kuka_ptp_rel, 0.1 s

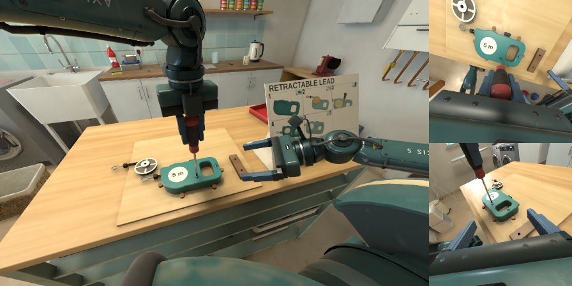R joints 72 108 -86 141 -35 24 -68, 338 -225 107, 51 77 -39, 83 -56 -1, 110. L joints 133 -4 -110 80 -43 81 70, 387 -89 194, 0 0 -100, -2 -100 0, 29. Torso joints 306. Base. Camera 109 -33 396, 73 -30 -62, -38 -93 0

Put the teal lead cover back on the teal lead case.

R: PTP_REL {A1 -0.02, A2 -0.06, A3 -0.13, A4 -0.02, A5 -0.01, A6 -0.08, A7 -0.12}
L: PTP_REL {A1 -1.73, A2 0.60, A3 2.01, A4 0.14, A5 -2.35, A6 1.23, A7 -11.13}
L: GRIP(0.4)
